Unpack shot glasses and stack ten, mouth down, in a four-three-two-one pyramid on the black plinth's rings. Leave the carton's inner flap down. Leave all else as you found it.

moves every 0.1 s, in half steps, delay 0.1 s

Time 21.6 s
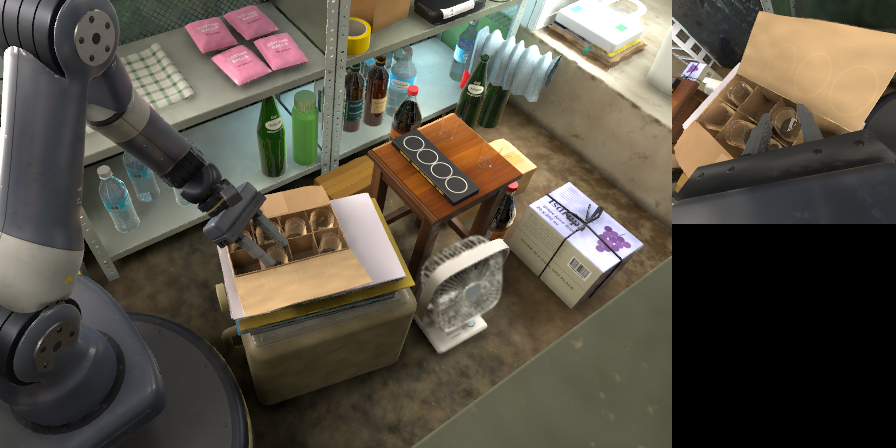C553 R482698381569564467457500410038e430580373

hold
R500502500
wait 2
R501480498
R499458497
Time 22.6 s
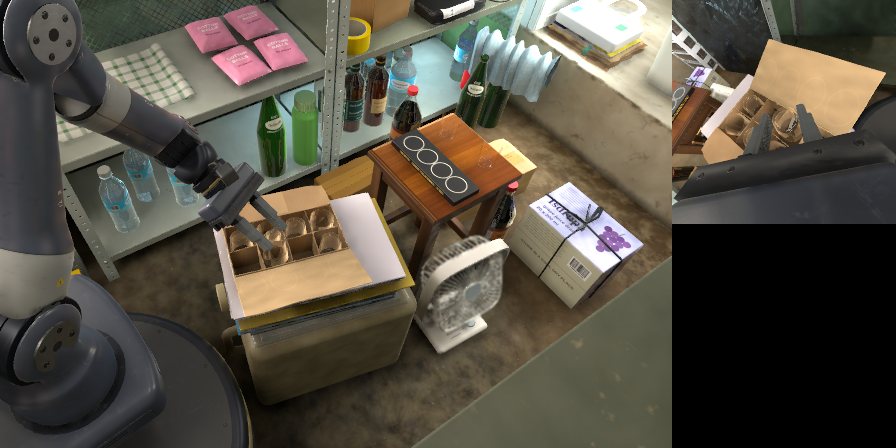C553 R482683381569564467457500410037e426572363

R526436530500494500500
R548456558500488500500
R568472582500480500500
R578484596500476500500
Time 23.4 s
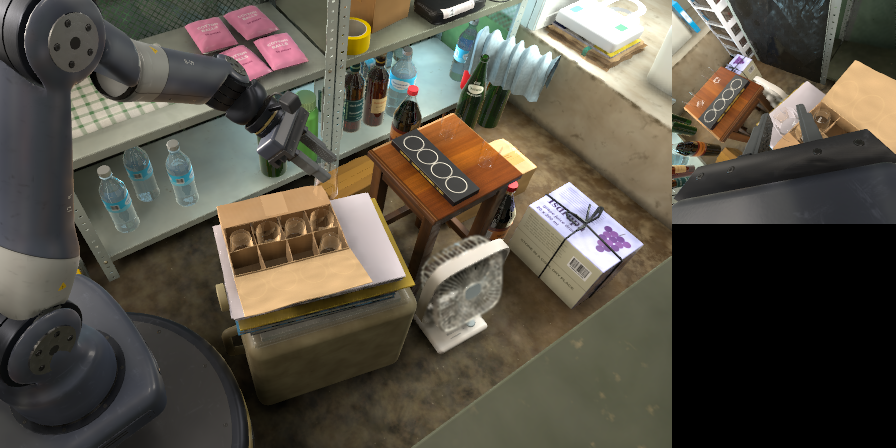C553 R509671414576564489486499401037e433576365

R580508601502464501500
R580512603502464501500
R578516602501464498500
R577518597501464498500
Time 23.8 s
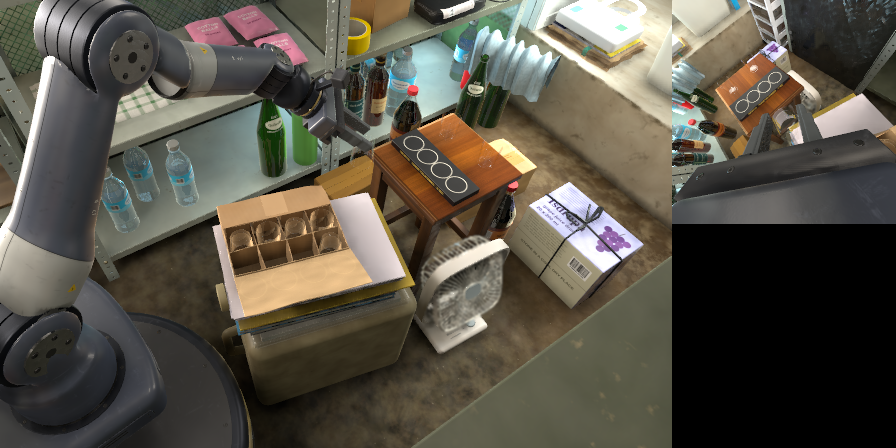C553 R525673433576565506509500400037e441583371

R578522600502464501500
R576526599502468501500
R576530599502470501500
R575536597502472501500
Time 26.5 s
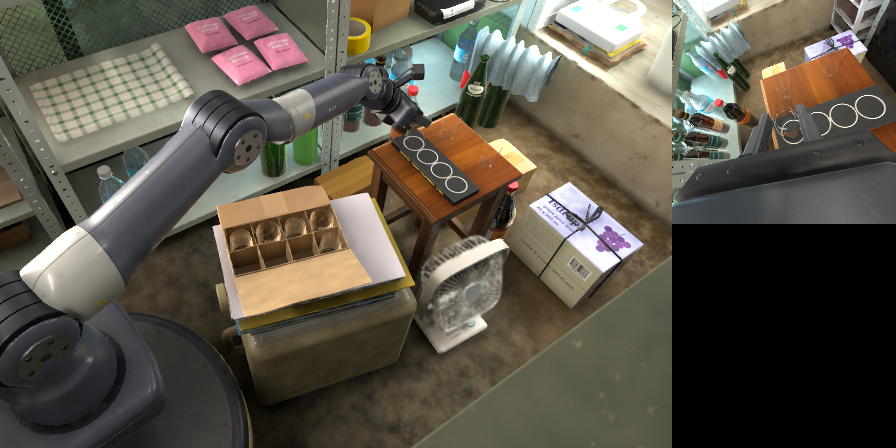C553 R557694473567564537549500413037e465630389

R498510499
R498510499
R501508498
R501504498
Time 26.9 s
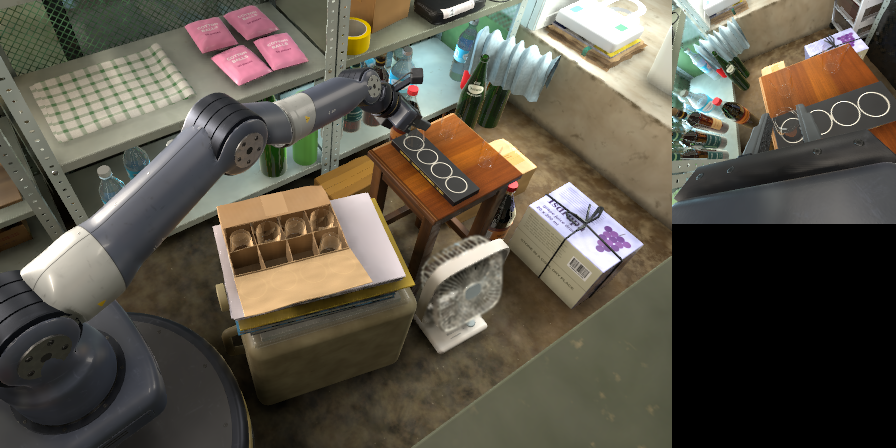C553 R557697473567565537549500413037e466632389

R501502498
R498502499
R498504499
R500504500
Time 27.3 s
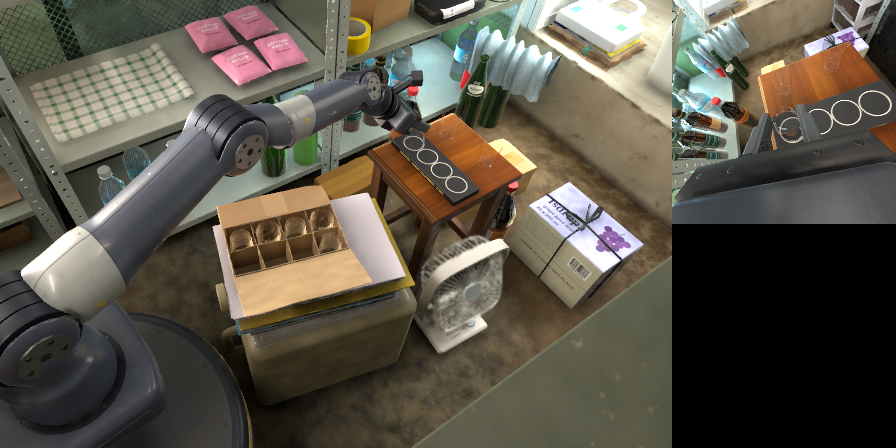C553 R557698473567565537549500413037e466633389

R501504498
R499498497
hold
hold
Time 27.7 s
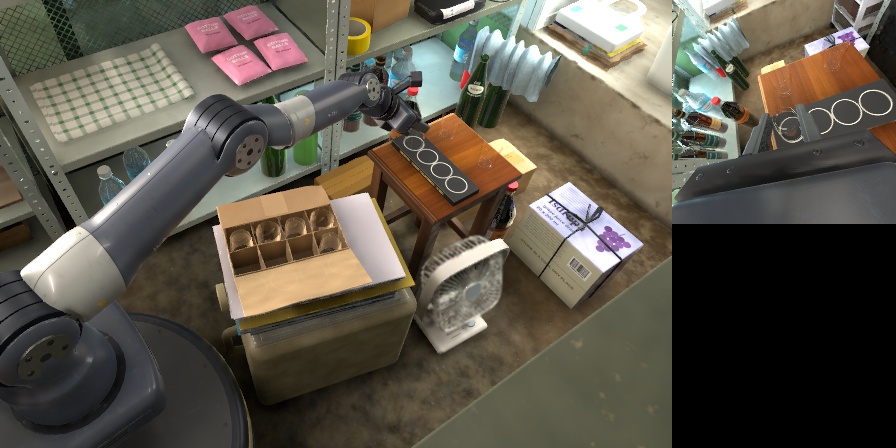C553 R557699473567564538549500413037e466633390

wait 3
R500498500500500500510
R500498500500500500509
hold
hold
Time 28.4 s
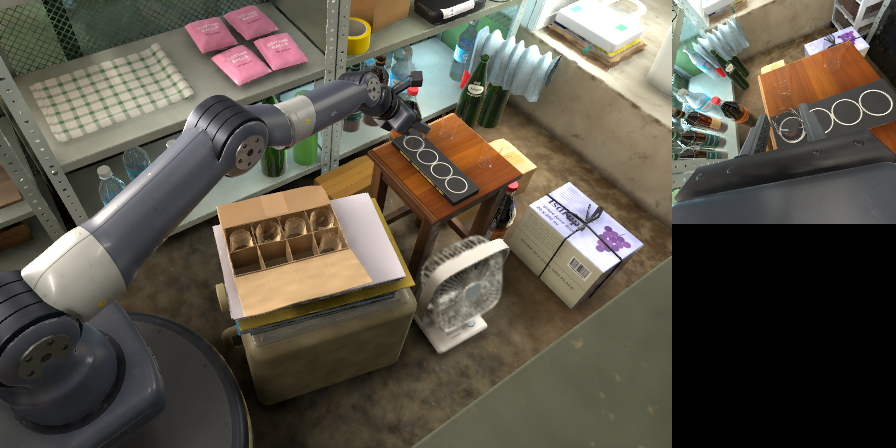C553 R557699473566565537549500413046e466633390

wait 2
R496484494500502500500
R487468487
R471456467498508506500
R456454443498516512494
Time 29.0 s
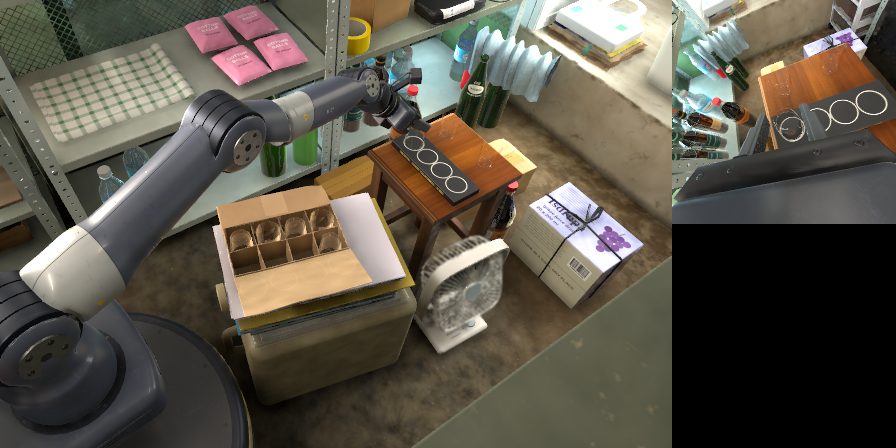C553 R556696472567565537548500412046e465629389

R446458421497526514500
R443468405495532515500
R440474396492538516500
R440478396493542515500
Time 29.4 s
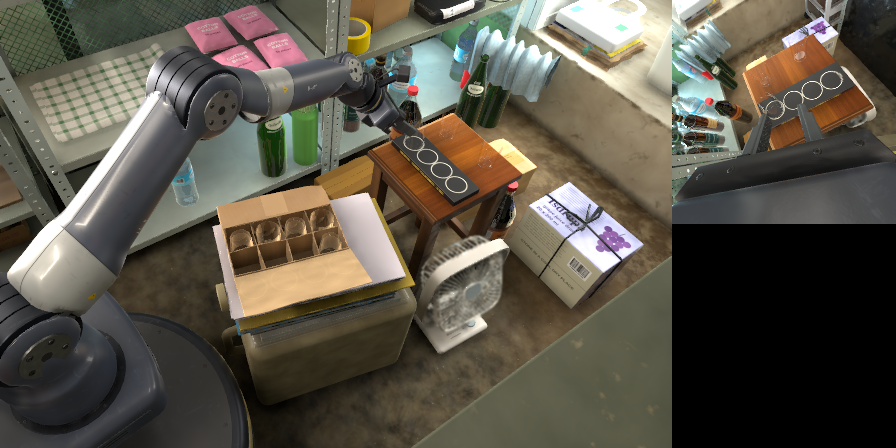C553 R543686454565573522529502404040e456603381

R439482393492546510500
R439486393492546506500
R439490391492546499500
R441494392494544494500
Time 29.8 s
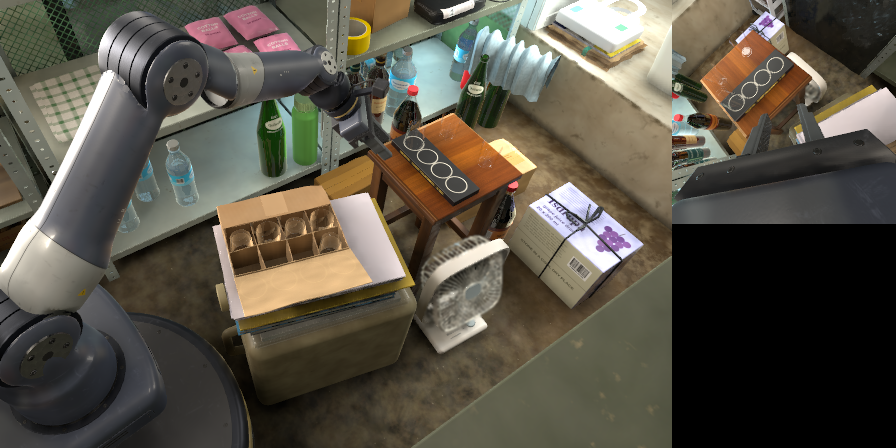C553 R530683431564577497497498400040e448590375

R439498391495540490500
R437500391494536487500
R439506391495532484500
R444514397497528482500
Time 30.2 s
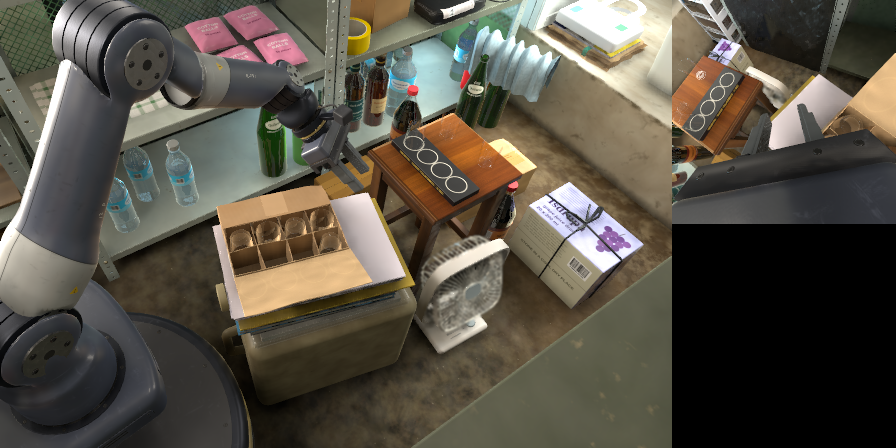C553 R519683411565572478472496404040e443584371

R450528410499522485500
R461540428499514489500
R479544457500508494500
R492538485
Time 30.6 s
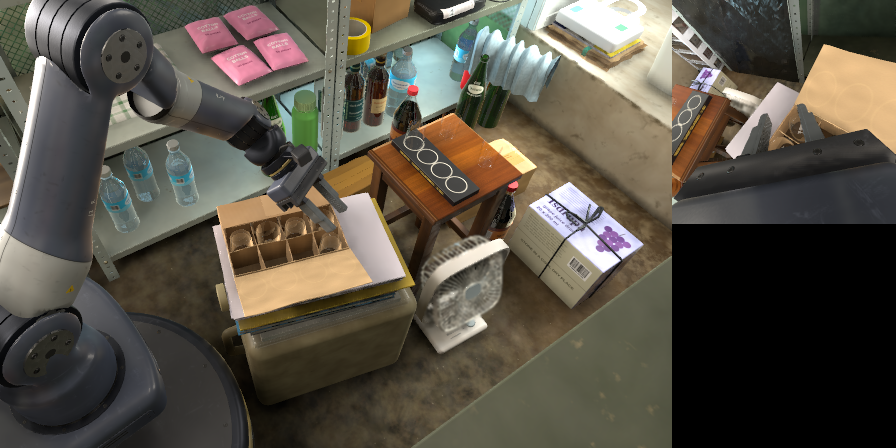C553 R508688392569565467457500410040e440581369

R499522497
hold
hold
hold
hold
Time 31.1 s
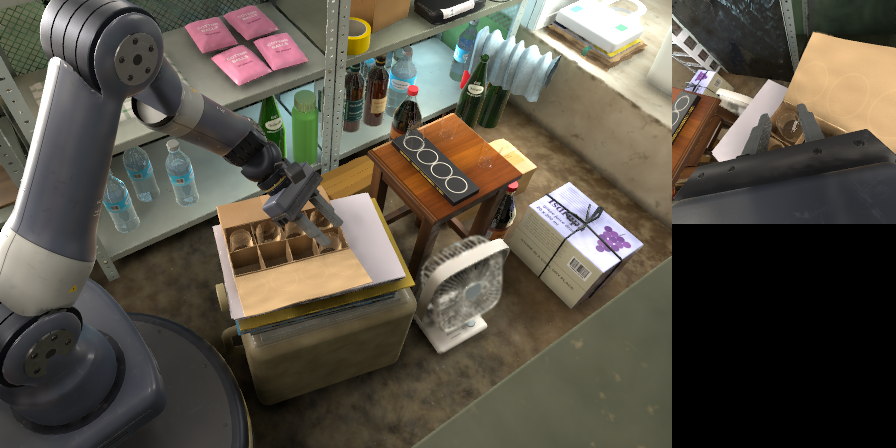C553 R507694390569564466456500410040e442584372

R499502497
R501506498
R501510496
R501510496
R501510498
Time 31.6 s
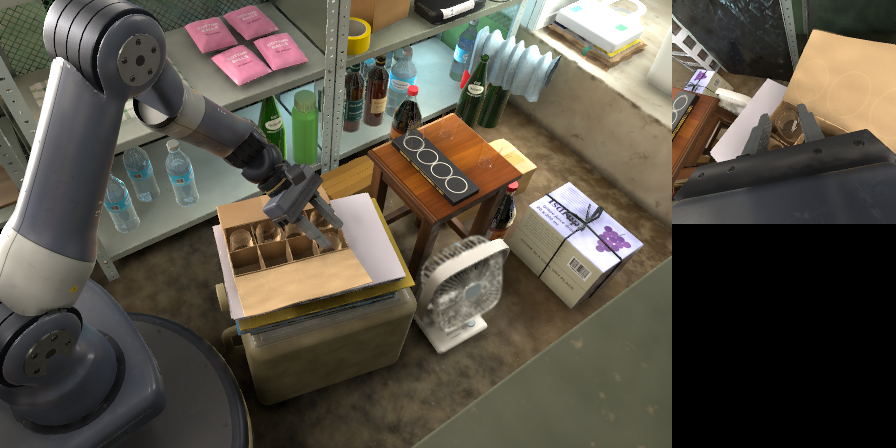C553 R507695390569564466456500410040e442584372

R500508500
R500508500
R501508498
R501506498
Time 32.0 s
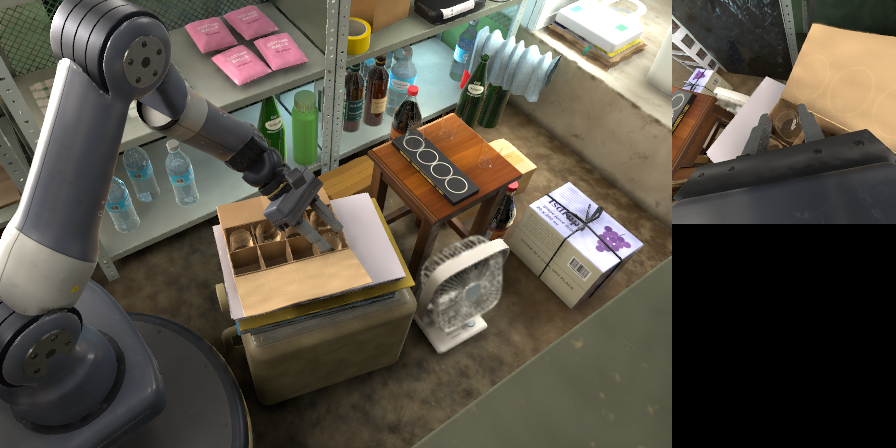C553 R507697389568564466456500410040e443586374

R500506500
R500506500
R501498498
hold
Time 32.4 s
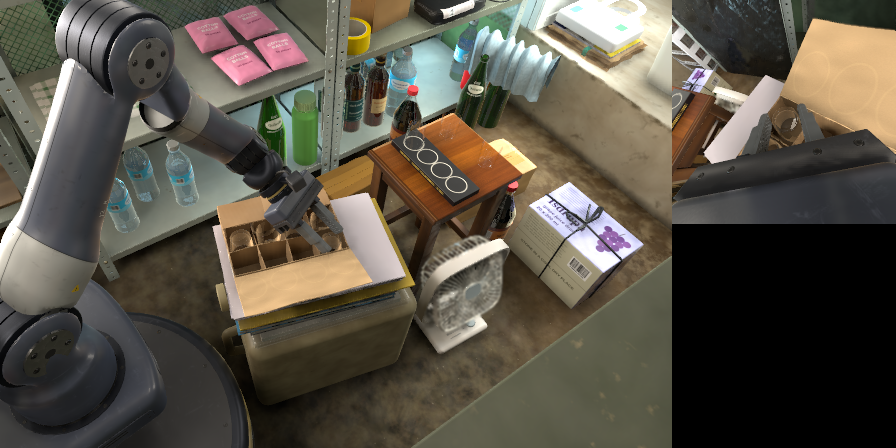C553 R507698389569564466456500410040e443586374

hold
R498500499
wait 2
R501498498500500500497
hold
R500500500501500498500
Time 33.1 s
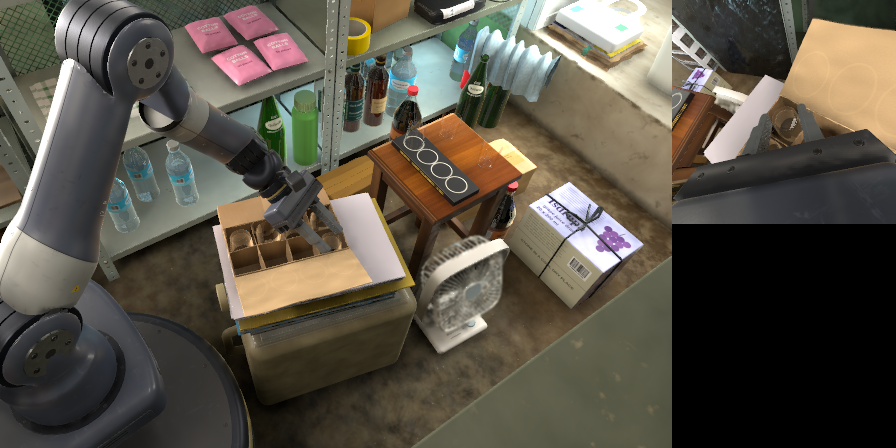C553 R507698389569564466456500410039e443586374

R500502500
R498504499500500500494
hold
R499502497
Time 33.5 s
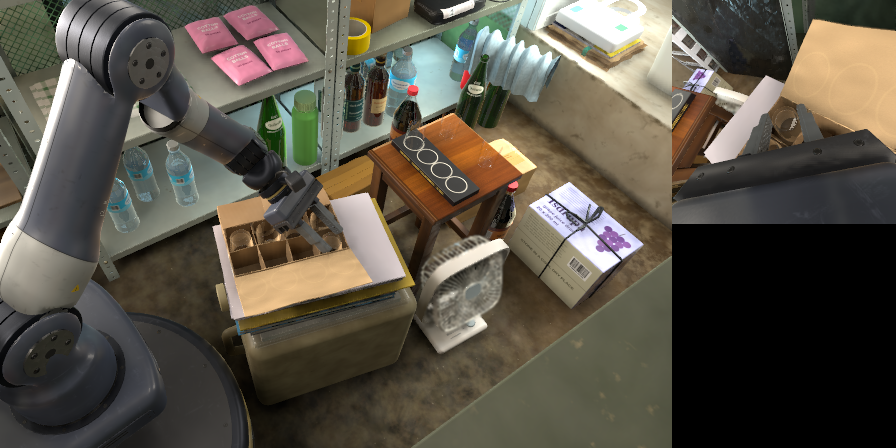C553 R507698389569564466456500410038e443587375

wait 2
R499482497
R499458497
R501436498
R501424498
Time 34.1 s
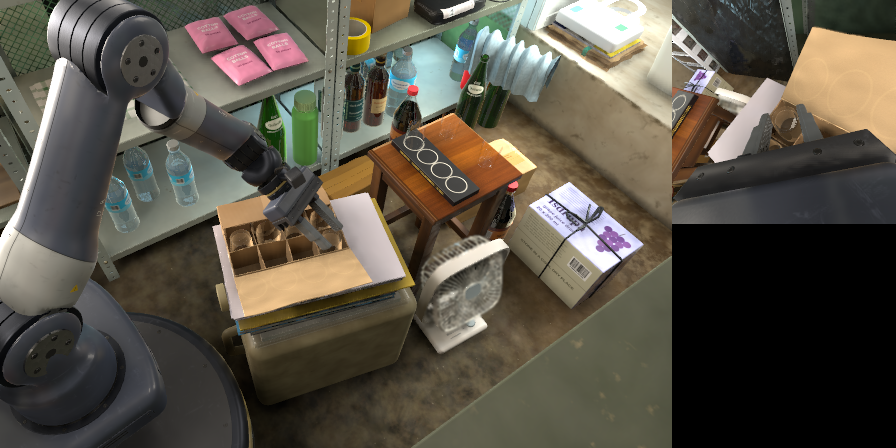C553 R507694389569564466456500410038e442584372

R501420498
R506424502503500499500
R529436520508492494500
R554448539511482487500
